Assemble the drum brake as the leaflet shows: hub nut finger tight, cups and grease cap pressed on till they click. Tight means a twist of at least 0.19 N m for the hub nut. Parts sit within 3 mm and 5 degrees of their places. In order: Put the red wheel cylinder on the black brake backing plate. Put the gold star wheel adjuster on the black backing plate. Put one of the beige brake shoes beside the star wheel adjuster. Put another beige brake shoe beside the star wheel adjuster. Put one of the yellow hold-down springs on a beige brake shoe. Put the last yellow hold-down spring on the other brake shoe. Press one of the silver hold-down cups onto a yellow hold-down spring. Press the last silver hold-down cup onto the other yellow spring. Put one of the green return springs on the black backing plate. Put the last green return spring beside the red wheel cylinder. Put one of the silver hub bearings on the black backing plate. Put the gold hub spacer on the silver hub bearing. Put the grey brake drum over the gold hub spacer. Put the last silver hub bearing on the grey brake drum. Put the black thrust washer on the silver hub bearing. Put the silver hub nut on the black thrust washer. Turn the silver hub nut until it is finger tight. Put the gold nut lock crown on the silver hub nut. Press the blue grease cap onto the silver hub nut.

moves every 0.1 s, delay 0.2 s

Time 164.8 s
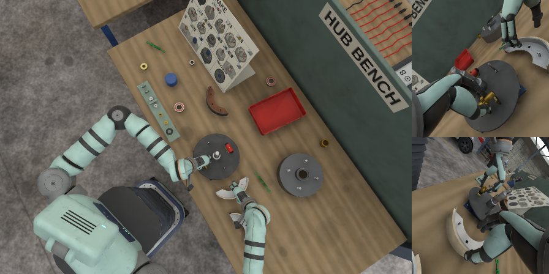C579 R530796242500600500456501590051t513507605i520570606m505571605e524744152 L494793274499600500414500449014t513474604i520448605m505448605e418737311

hold
hold
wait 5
L498498501
hold
hold
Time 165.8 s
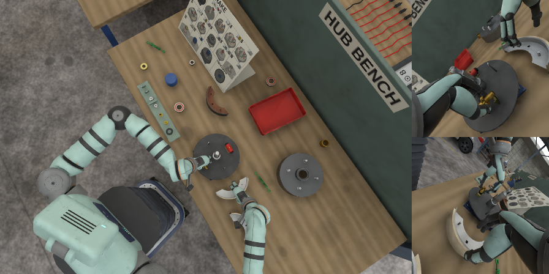C579 R530796242500600500456501590051t513507605i520570606m505571605e524744152 L494793274499600500414500449014t513475604i521449605m505448605e418737311

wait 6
L498501500500499501500
L499504500499498501500
L499506500
L498507500
L498504500
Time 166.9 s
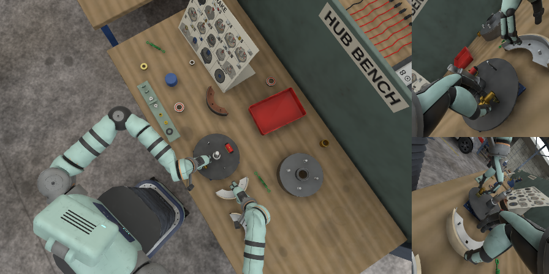C579 R530796242500600500456501590051t513507605i520570606m505571605e524744152 L494795275498600500415498448014t513475604i521449605m505448605e418739311

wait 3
Lt500496499i499502499m500501499
Lt500501500i500501500m500501500
Li500499500m500499500
Lt500502500i500498500m500498500
Lt500502500i500498500m500498500
